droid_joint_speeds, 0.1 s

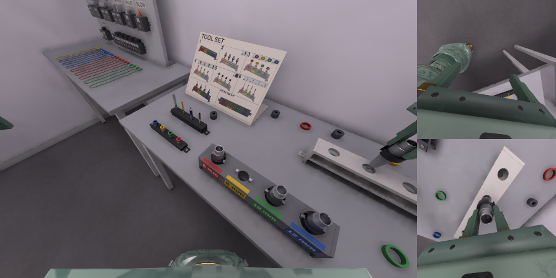R joints 105 91 -77 115 -133 135 -120, 367 -468 1037, 0 0 -100, 100 7 0, 30. L joints 154 88 -108 126 -139 163 -109, 312 401 1113, 0 1 -100, 98 19 0, 110. Torso joints 274. Base. Head 0 50. Camera 170 -1 1305, 64 0 -76, 0 -100 0

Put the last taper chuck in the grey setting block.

[0.08, -0.29, 0.22, 0.41, 0.06, 0.35, 0.51, 0.81, 0.00, 0.00, 0.00, 0.00, 0.00, 0.01, 0.00, 0.00, 0.000, 0.000, 0.000, 0.00, 0.00, 0.00]
